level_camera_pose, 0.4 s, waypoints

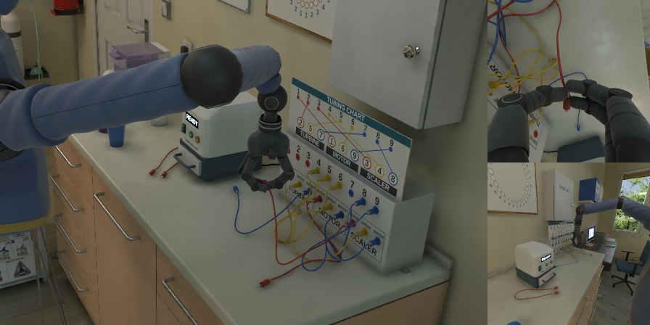R 102 856 1614, -1 100 2, -100 -1 -4, 0, tips 0 -13 158, 15 4 160, -15 13 160. Base. Camera 1909, 2 44 90, 100 -5 0
R525714654499600502400499496000t500500500i500500500m500500500 B500500500

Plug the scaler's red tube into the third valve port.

R535705670502600504419499559000t500513492i500491494m500488494
